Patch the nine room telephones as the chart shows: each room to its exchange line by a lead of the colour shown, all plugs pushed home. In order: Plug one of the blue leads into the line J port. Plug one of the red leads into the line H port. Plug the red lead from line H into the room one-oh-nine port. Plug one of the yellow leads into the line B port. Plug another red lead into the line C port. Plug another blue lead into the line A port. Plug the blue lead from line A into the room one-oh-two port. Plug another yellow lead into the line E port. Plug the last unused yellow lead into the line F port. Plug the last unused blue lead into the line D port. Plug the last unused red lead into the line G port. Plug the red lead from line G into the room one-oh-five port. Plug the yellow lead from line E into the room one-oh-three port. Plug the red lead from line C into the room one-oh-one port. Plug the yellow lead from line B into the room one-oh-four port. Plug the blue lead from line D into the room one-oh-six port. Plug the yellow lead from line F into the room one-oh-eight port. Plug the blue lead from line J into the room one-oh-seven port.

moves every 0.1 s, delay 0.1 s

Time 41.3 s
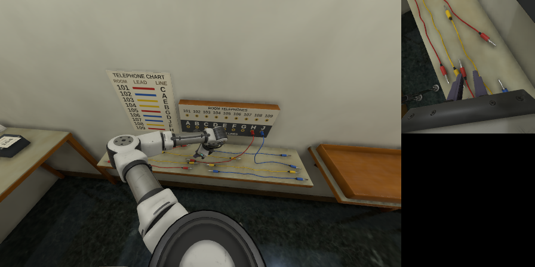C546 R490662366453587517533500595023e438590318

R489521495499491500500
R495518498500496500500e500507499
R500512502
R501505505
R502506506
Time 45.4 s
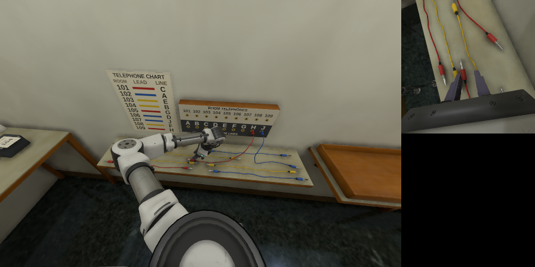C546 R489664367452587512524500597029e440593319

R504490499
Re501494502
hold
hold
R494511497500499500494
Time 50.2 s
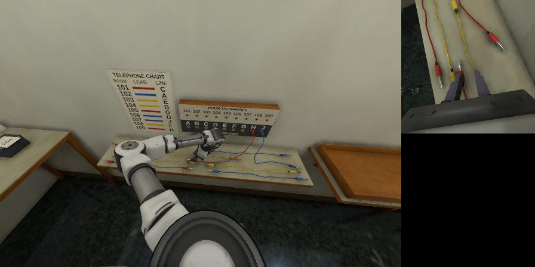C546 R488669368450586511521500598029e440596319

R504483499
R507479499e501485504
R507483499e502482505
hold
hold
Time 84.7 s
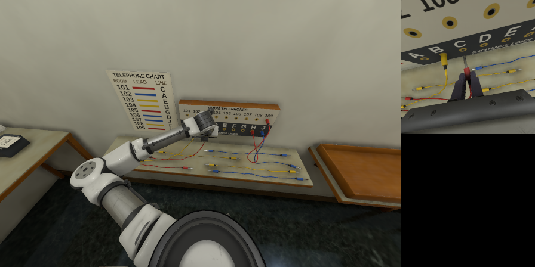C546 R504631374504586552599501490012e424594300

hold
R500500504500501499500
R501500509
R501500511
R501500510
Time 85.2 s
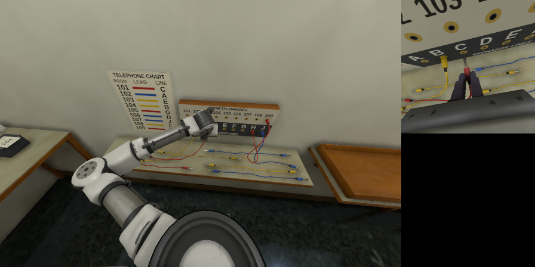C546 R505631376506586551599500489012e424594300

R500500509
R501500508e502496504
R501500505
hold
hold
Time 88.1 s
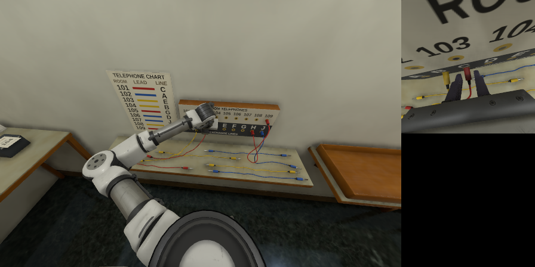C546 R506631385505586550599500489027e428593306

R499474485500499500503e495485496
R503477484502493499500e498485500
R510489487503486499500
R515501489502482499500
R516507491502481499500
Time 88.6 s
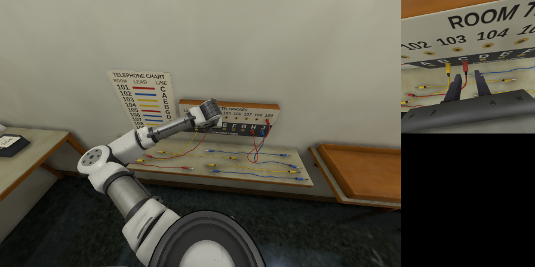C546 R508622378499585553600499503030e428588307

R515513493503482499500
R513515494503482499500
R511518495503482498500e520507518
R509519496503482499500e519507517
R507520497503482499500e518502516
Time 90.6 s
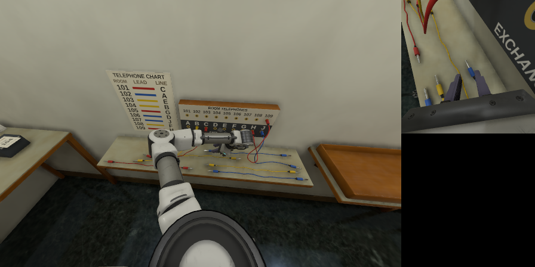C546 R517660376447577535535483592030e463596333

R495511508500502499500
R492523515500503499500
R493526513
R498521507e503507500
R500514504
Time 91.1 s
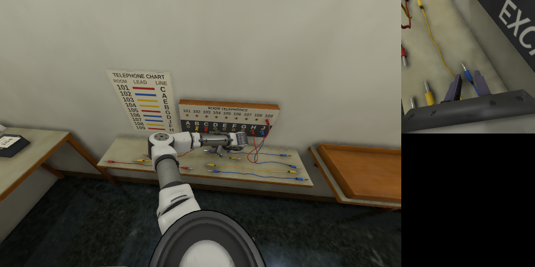C546 R515668381448578536537483591030e462600332

R500509502
R500505501
hold
hold
R500502500500500499470
hold
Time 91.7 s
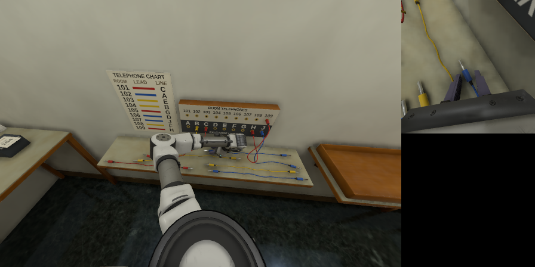C546 R515671382448578536538483591030e463601332

hold
hold
hold
R500501500
hold
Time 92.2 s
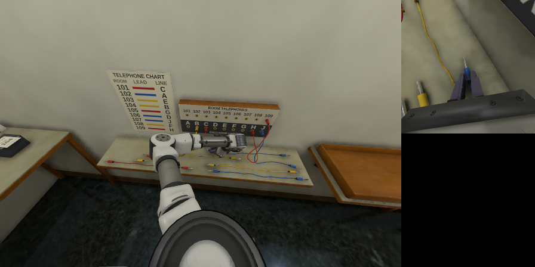C546 R515672382449578536538482591012e463601332

hold
R499490498
R498481493
R493481478e486490495
R488488462e478493490
R482490454e473495486
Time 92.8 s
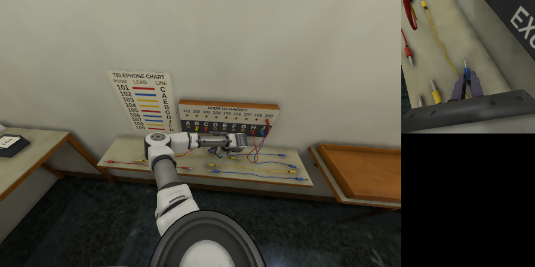C546 R512665373449578537538482591012e456598330

R477487454e471495483
R472478464e467489480
R467469476e469470481
R465463490e470455481
R465460503500500501500e471458478
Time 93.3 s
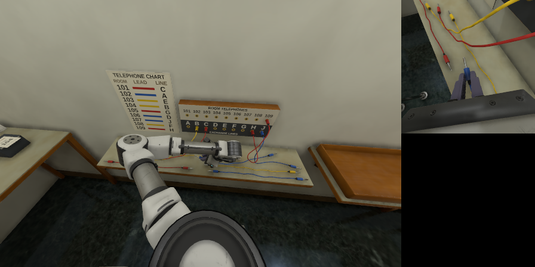C546 R499654357449578537538482591012e443592322

R468462513500503501500e473466475
R472467518500507501500e478471475
R481478514499512502500e484477479
R490487509499516503500e486483481
R495492507500519503500e488485482
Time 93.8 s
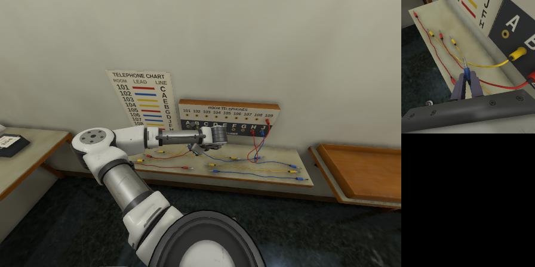C546 R485638363453577542550484585012e430574310

R496495506499519503500e487488481
R496495505499519503500e486493479
R495496505499519502500e484498475
R496495506499519502500
R496495506499519503500
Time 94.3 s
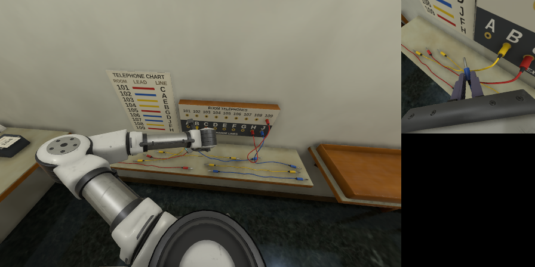C546 R483635366466576555577488563012e423569299

R496495506499519503500
R496495507499519503500
R496495507499519502500e493488477
R497496507499519502500
R497496507499519502500
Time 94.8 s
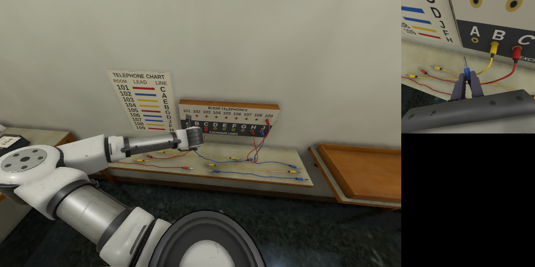C546 R481632370485576563596494529013e417562285

R497496507499519503500
R497497507500519503500e497488483
R497497508500518502500
R498497510499516502500
R499497512499513502500
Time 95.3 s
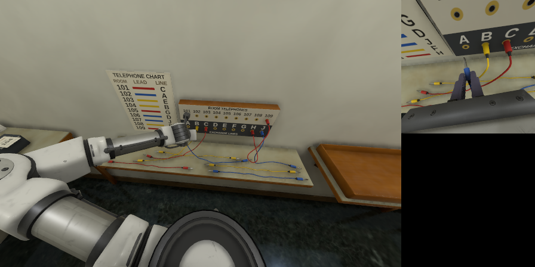C546 R479631374502577564600498499013e416558278

R500499509500508501500
hold
hold
hold
R501500504498501500500
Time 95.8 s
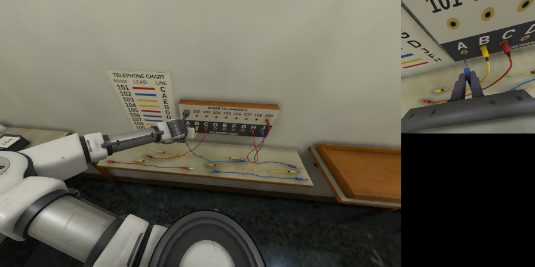C546 R479630376507577564599500489013e416556277

R502500508497502501500
R502500510
R501500509
R501500508
R501500508
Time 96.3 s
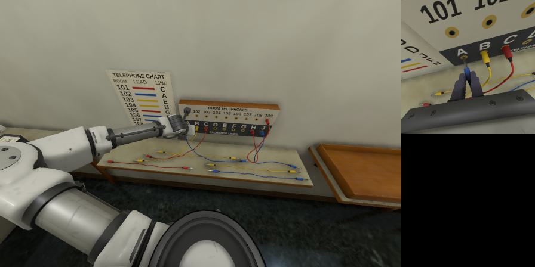C546 R480630380508579561599500487013e418555281

Re503497505
R500500502
hold
hold
R500500505
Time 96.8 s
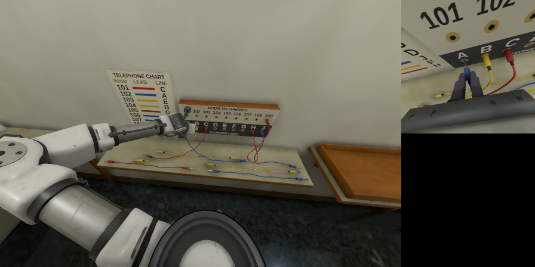C546 R480631382508579561599500487013e419554283

R501500510
R502500513
R502499516
R502500519
R502500518
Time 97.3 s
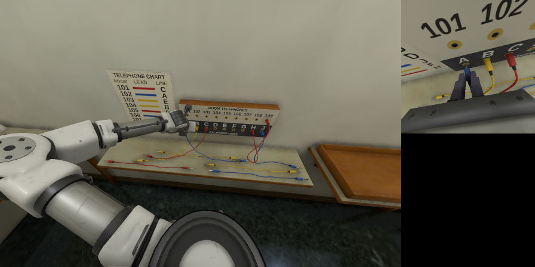C546 R481630385507580560599500488013e420554286

hold
hold
hold
R501500504501501500500
R500500501500500500514
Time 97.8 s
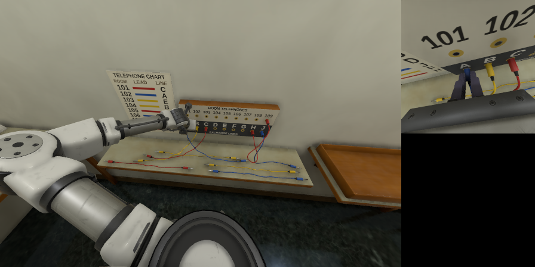C546 R481630388507580560599500488012e421555288

R500500500
hold
hold
hold
hold
hold
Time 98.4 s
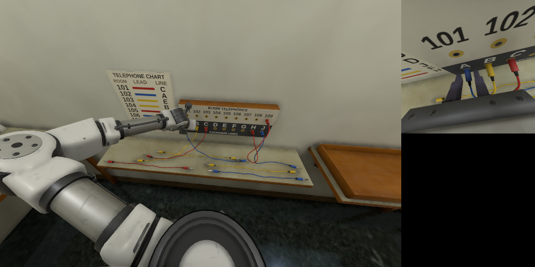C546 R481630388507580560599500488026e421555288

hold
R500486492e495500489
R501473484500502500500e494496481
R510477478499508500500e493499481
R522489477499515501500e492511487
R531500478499519501500e494515495
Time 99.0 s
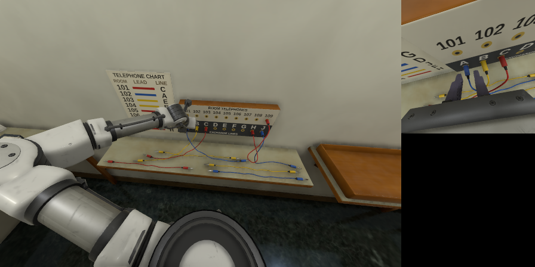C546 R482623382510580559598500483026e418554282

R534505480499520501500
R536508482499520502500
R536511484498519502500
R537513486498519501500e504506516
R537514487499519501500e506507519
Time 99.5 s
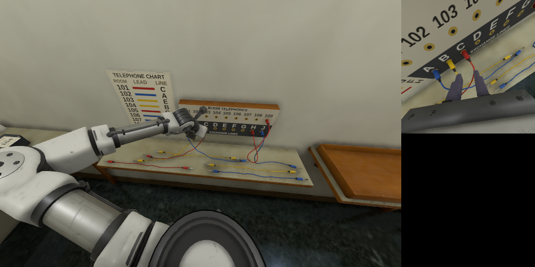C546 R502626371529582549584502446026e418560285

R537515489499519501500e508507522
R536515490499520501500
R536516492499520501500
R536517493499519501500
R536519495499519502500e515513530
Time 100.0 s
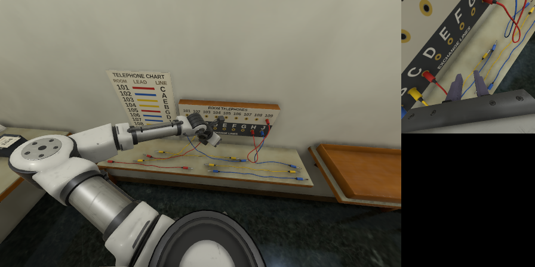C546 R522634365543583535560503420026e423566298

R536520496498519502500e519513532
R536519497498519501500e520516531
R535520497499519501500e522518530
R535521498499519501500e525519530
R534522499499519501500
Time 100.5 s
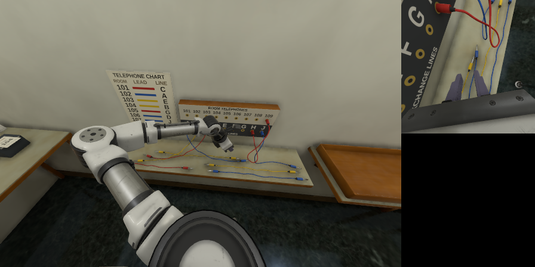C546 R539643363549585518531502405026e432573312

R533523499499519501500
R531525499499519502500
R527528498499517502500e527521521
R521528499500513501500e524519516
R511518499500507500500e513512508
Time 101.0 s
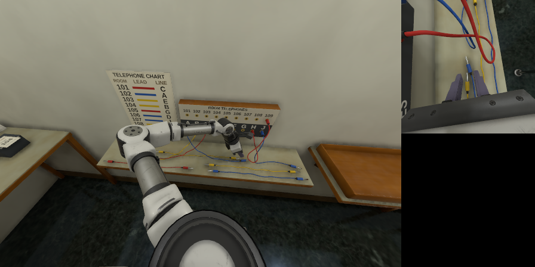C546 R557658362550587497494499400026e449587327

hold
hold
hold
hold
hold
R502506500500495500497
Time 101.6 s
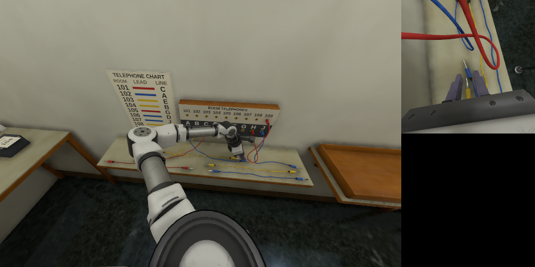C546 R559661362550587495490500400026e450588327

R504512499500489500500
R504514498500486500500
R503513499501488500500
R502513500501493500500
R501514499500497500500e504503502
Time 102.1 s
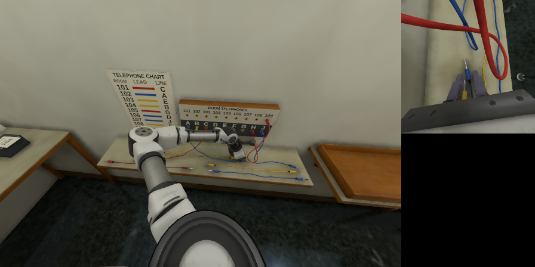C546 R560666362550587504508500400023e451588328

R501510497
R501505494
R501504493
R501504494
R500505496
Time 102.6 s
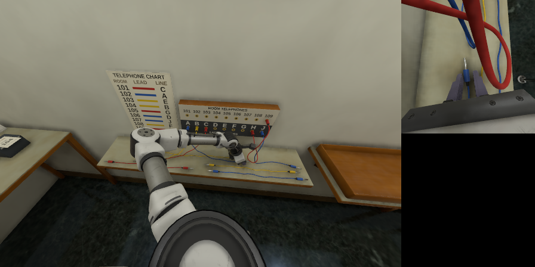C546 R561671360550587505510500401023e451590328

R500506497
hold
hold
R500501500500500500477
hold
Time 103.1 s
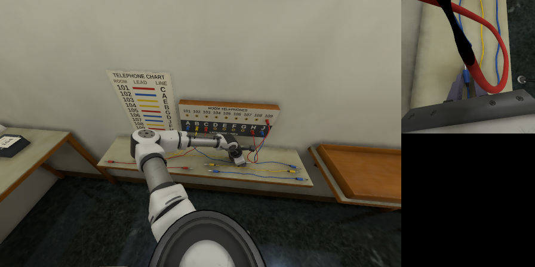C546 R561673359550587505510500401023e451591328

hold
hold
R500501500
hold
hold
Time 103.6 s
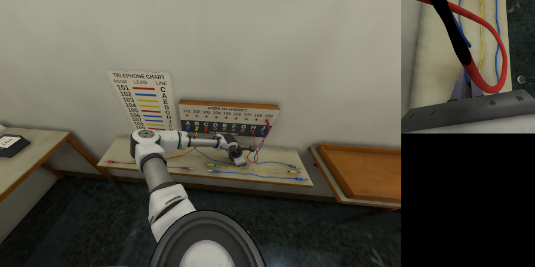C546 R561673358550587505510500401013e451591328

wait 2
R500499501
R500491501
R498480501500499500500
R487475505500493500500e487482493
R475476509500486500500e479478487
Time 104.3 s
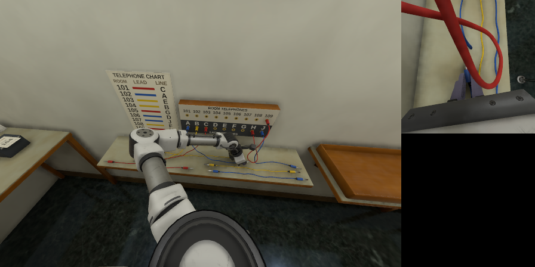C546 R560669359550587506511500401013e450589327

R467479510500483500500
R464481509500482500500
R463481507500482500500
R463480505500482500500e474483475
R463478504500482499500e475483473
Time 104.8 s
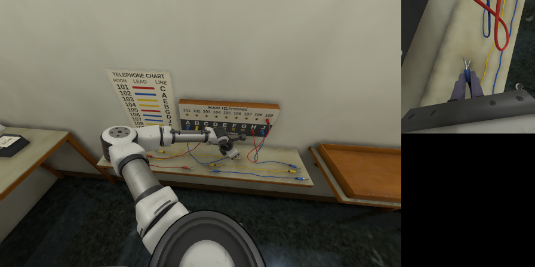C546 R544657363546587520540500408013e437579318

R464478503500482500500e478484474
R465477502500482500500e481484474
R466475502501483500500e482483473
R467474501501483500500e484483473
R467473501500482500500e486483474
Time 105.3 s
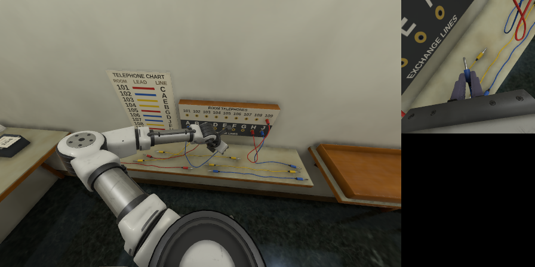C546 R523643365536586536570501428013e424569300

R468473501500482500500e490482476
R469472502500482500500e491479476
R470471502500482499500
R471469503500482499500
R472469506500482500500
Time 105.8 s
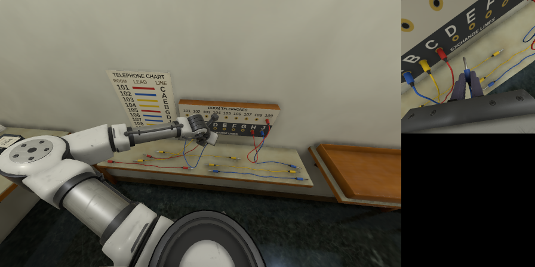C546 R507630365524586545588500453013e420561290

R473470508500483500500e501479486
R475471511500483500500e501485491
R479473514500484500500e500502501
R487481517500489500500
R493490519500493500500
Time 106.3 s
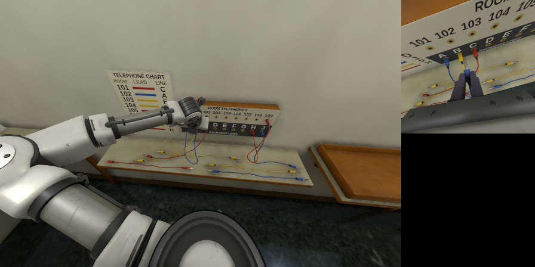C546 R494614370509586551598500483013e419554284

R497495512
R499498504
R500499500501500500500
hold
hold
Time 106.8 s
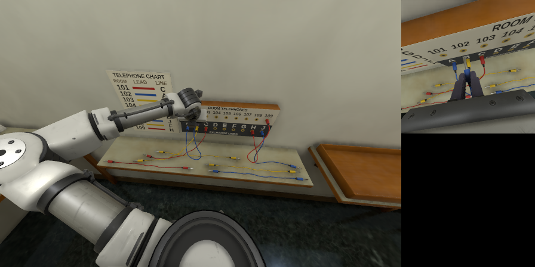C546 R492611375505586551599500489013e420555287

hold
R501500504499501500500
R502500509
R502501510499501500500
R501500509
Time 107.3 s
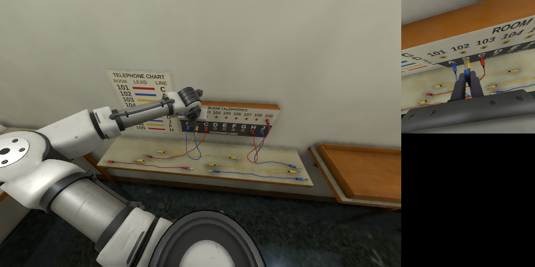C546 R492611377506586551599500488013e421555288

R501500508
R501500508
hold
R501500503
hold
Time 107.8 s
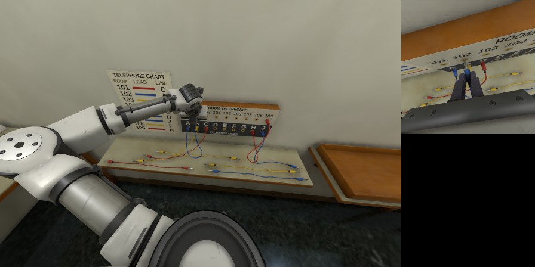C546 R493611381506586550599500488013e422556291

hold
R501500504
R501500508
R502500511e505499508
R502500513e505499508
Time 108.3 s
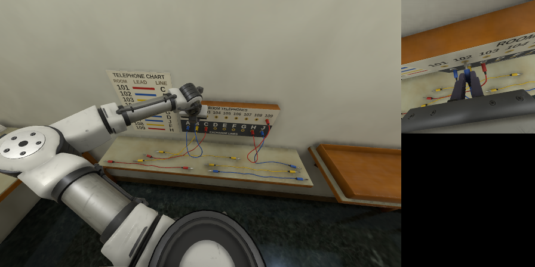C546 R493611383506586550599500488013e423556293

R502500512e505499508
R502500514e504502508
R502500513
hold
hold
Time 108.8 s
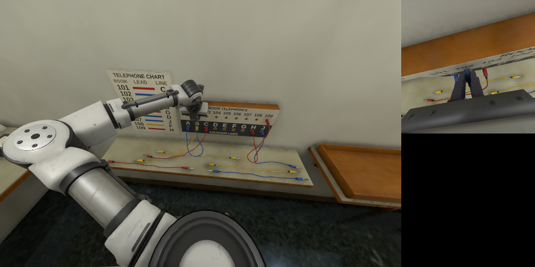C546 R493611387506587549599500488013e425556296

hold
hold
R501500506
R501500507
hold
hold
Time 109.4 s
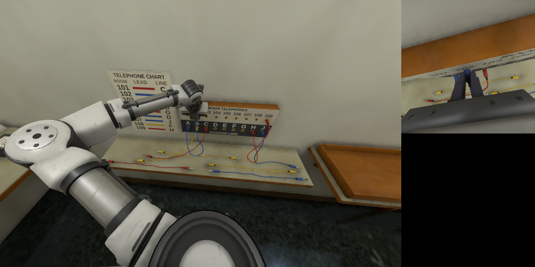C546 R493611388506587549599500488013e425556297

R501500503501500500500
R501500500500501500514
R501500499
R501500499500500499500
hold
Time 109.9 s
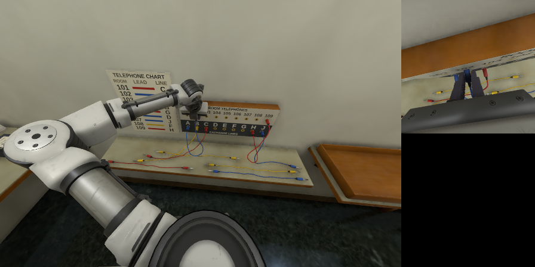C546 R493611387506587548599500487022e425556296

R499500500500500500500
hold
hold
hold
R499486493
R501474485500501500503e497486486
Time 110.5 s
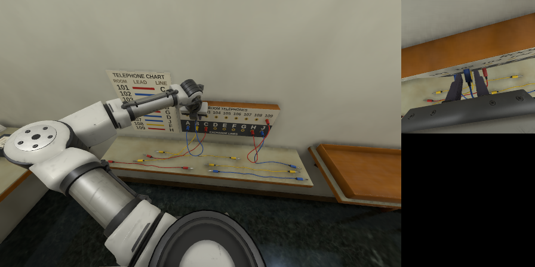C546 R493611386506588548599500487027e424555295

R511480480500508500500e497491488
R523495480500515500500e497501495
R528508483500517500500
R530514485500518500500
R530518486500518500500
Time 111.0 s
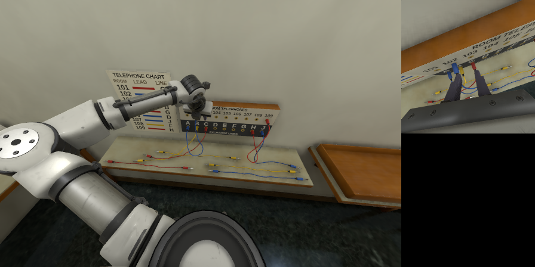C546 R502606377516587546595500467030e423556293

R530520487500518499500e500515509
R529522489500518499500
R528523489500519500500
R527524490500519500500
R527525491500518500500
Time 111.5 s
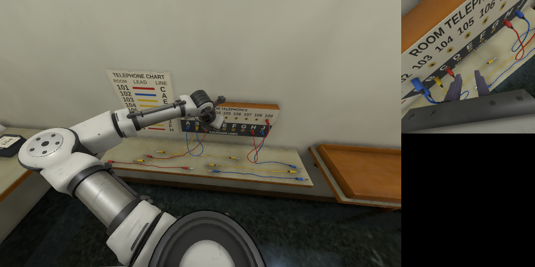C546 R516616371529587539580500440030e424563298

R526526491500518500500e507517515
R526526492500518500500e507518515
R525526493500518500500e509518516
R525527493500518499500e509520515
R524528493500518499500
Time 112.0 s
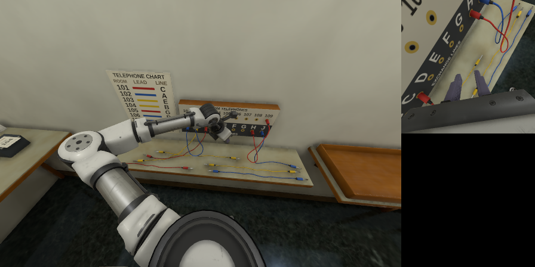C546 R532631366542587526553500415030e429575308

R524528494501518500500
R523529495501518500500
R522530495500518500500
R522530496500517500500e517520516
R522530497500517500500e518518516
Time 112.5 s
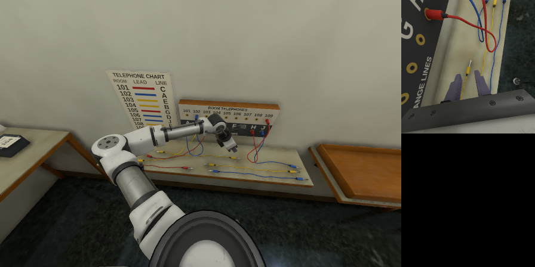C546 R543645363548587512525500403030e435585315

R520531499500518500500e519520515
R516530501500518500500e520520514
R504521507501516500500
R492510511501513500500
R490503508500507500500
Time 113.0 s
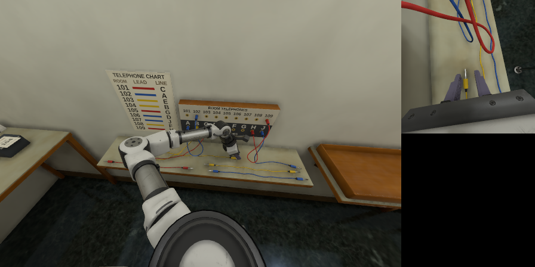C546 R551661364550587495490500400030e444596322

hold
hold
hold
R495512504500494500500
R491524507500489500500
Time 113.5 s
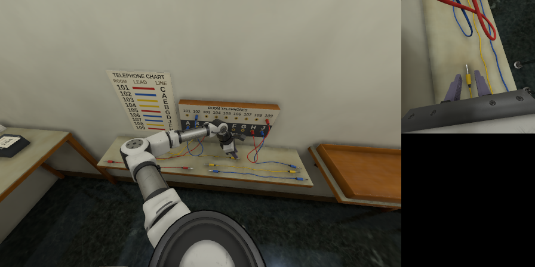C546 R548663366550587494489500401030e444598321

R492525506500491500500e497510495
R497520502e500507498
R499514500e502506500
R500509500e501504500
hold
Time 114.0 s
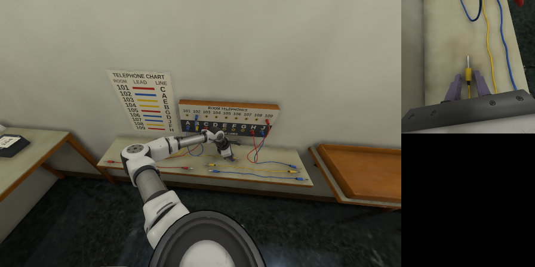C546 R546672367550586498497500400030e443602320

R500501500
R500501500500500500470
hold
hold
hold
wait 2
